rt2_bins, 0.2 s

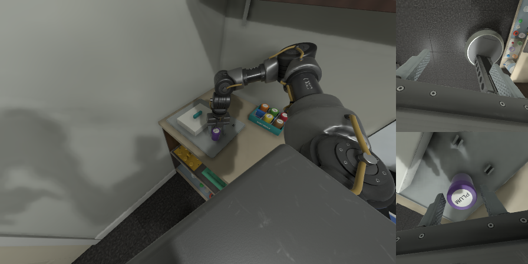R 451 -396 70, 0 0 -100, -48 -88 0, 64. L 306 391 368, 0 0 -100, 0 -100 0, 110. Base. Head -34 50. Camera 115 -44 631, 53 -36 -77, -56 -83 0

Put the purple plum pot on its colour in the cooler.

0 128 128 127 128 128 128 107 128 128 128 128 128 128 0 128 128 128 128 128
